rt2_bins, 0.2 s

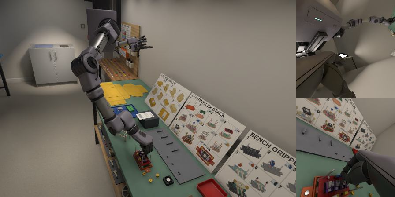R 204 -636 63, 7 -18 -98, 91 -39 14, 0, tips 12 44 124, 21 50 125, 5 44 69, -11 41 62, -27 38 56. L 359 107 497, 74 -64 18, 66 65 -39, 96, tips 15 12 123, 26 -105 124, 5 -106 125, -16 -106 122, -40 -102 103. Base. Camera 7 -1305 727, 24 87 -44, 97 -23 7

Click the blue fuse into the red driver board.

0 128 130 129 128 128 128 255 128 128 128 128 128 128 128 129 126 128 128 126 128 128 127 128 128 128 128 128 128 0 128 128 128 128 128 128 128 128 128 128 128 128 128 128 128 128 128 128
